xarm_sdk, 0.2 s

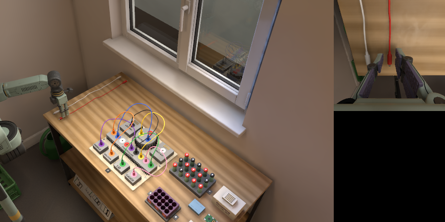R 601 231 823, 0 0 -100, 0 -100 0, 28. Base. Camera 74 -1058 2170, 52 47 -71, 71 -71 4
arm.set_servo_cartesian([600.6, 230.7, 823.3, 179.8, 0.1, -0.2])
arm.set_gripper_position(195)
base.move(0.0, 0.0, 0.0)

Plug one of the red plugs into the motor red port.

arm.set_servo_cartesian([599.2, 229.2, 812.3, 179.9, 0.0, -0.2])
arm.set_gripper_position(153)
base.move(0.1, 0.0, 0.0)
